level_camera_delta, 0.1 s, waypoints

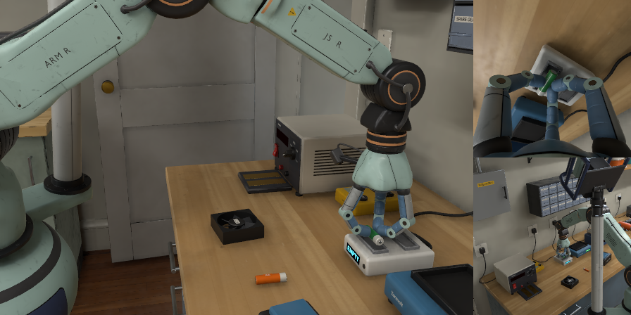R 234 366 685, 1 100 0, 98 -1 20, 7, tips 0 -20 134, 6 4 132, -6 4 132. Camera 417, 0 32 95, 100 0 0

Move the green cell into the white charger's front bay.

R500510500500500501493t500506496i495495495m505496496
